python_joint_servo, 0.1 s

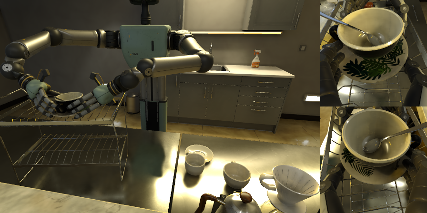R joints 99 44 -112 64 -46 60 119, 661 -214 1180, -1 80 -60, 98 13 16, 110, tips 0 -65 145, 23 64 147, 0 64 147, -23 64 147. L joints 77 25 -81 84 -34 9 150, 649 -127 1177, 22 -85 -49, -98 -16 -16, 111, tips 0 65 145, 23 -64 147, 0 -64 147, -23 -64 146. Torso joints 891. Camera 1247 318 1477, -90 -17 -41, -19 98 0
right.servo_j([1.727, 0.762, -1.956, 1.115, -0.805, 1.044, 2.082])
right.gripper.move(0.110)
right.move_thumb(0.000, -0.065, 0.145)
right.move_index(0.023, 0.064, 0.147)
right.move_middle(0.000, 0.064, 0.147)
right.move_ring(-0.023, 0.064, 0.147)
left.servo_j([1.335, 0.437, -1.421, 1.467, -0.591, 0.151, 2.618])
left.gripper.move(0.111)
left.move_thumb(0.000, 0.065, 0.145)
left.move_index(0.023, -0.064, 0.147)
left.move_middle(0.000, -0.064, 0.147)
left.move_ring(-0.023, -0.064, 0.146)
torso.move(0.891)

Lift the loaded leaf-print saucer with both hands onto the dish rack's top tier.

right.servo_j([1.734, 0.763, -1.966, 1.106, -0.809, 1.055, 2.072])
right.gripper.move(0.116)
right.move_thumb(0.000, -0.069, 0.145)
right.move_index(0.023, 0.065, 0.147)
right.move_middle(0.000, 0.066, 0.147)
right.move_ring(-0.023, 0.067, 0.147)
left.servo_j([1.338, 0.448, -1.417, 1.476, -0.596, 0.153, 2.618])
left.gripper.move(0.117)
left.move_thumb(0.000, 0.069, 0.145)
left.move_index(0.023, -0.066, 0.147)
left.move_middle(0.000, -0.066, 0.146)
left.move_ring(-0.023, -0.068, 0.146)
